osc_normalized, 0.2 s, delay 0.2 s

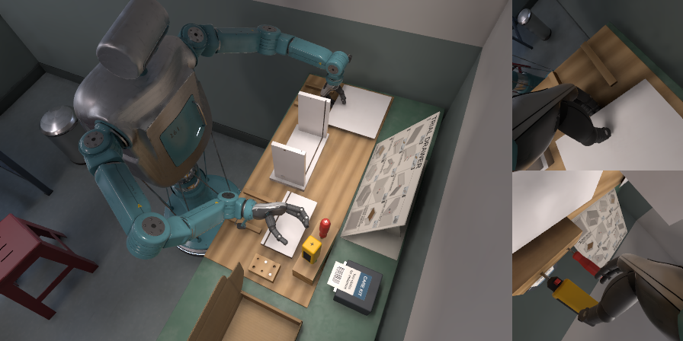R 625 -164 187, 90 -43 -3, 43 90 3, 66, tips 15 6 125, 21 87 125, 4 88 125. L 537 488 36, 57 6 -82, 82 9 57, 26, tips 15 -27 124, 21 -67 126, 4 -67 125. Base. Camera 790 -505 1172, -32 42 -85, 89 45 -11

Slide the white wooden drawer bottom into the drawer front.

[0.000, 0.000, 0.000, 0.000, 0.000, 0.000, -0.38, 0.000, 0.000, 0.000, 0.000, 0.000, 0.000, 0.000, 0.000, 0.000, 0.000, 0.000, 0.000, 0.000, 0.000, 0.000, 0.59, -0.004, -0.030, -0.001, 0.000, 0.000, 0.000, 0.000, 0.032, -0.004, 0.000, 0.000, 0.000]
